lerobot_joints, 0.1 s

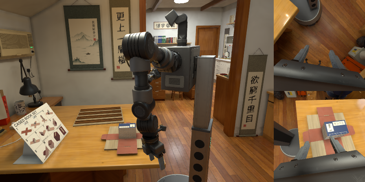R joints 61 25 -94 118 -47 -21 41, 336 14 188, -9 61 -79, 85 46 26, 68. L joints 2 109 -96 117 -4 3 -35, 8 572 186, -13 -20 -97, -84 55 0, 68. Torso joints 858. Base. Camera -242 1252 706, 44 -86 -25, -89 -45 -2
{"right_j1.pos": 60.7, "right_j2.pos": 25.3, "right_j3.pos": -94.4, "right_j4.pos": 118.0, "right_j5.pos": -46.7, "right_j6.pos": -21.2, "right_j7.pos": 41.0, "right_grip.pos": 62, "left_j1.pos": 1.9, "left_j2.pos": 109.1, "left_j3.pos": -96.5, "left_j4.pos": 117.3, "left_j5.pos": -4.0, "left_j6.pos": 3.0, "left_j7.pos": -35.4, "left_grip.pos": 62, "t1.pos": 857.9, "forward.pos": 0.0, "left.pos": 0.0, "turn_left.pos": 0.0}

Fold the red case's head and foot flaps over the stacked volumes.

{"right_j1.pos": 59.7, "right_j2.pos": 25.0, "right_j3.pos": -94.9, "right_j4.pos": 117.6, "right_j5.pos": -46.1, "right_j6.pos": -22.3, "right_j7.pos": 40.1, "right_grip.pos": 62, "left_j1.pos": 3.4, "left_j2.pos": 108.4, "left_j3.pos": -86.7, "left_j4.pos": 121.1, "left_j5.pos": -13.6, "left_j6.pos": 2.4, "left_j7.pos": -23.4, "left_grip.pos": 62, "t1.pos": 857.8, "forward.pos": 0.0, "left.pos": 0.0, "turn_left.pos": 0.0}
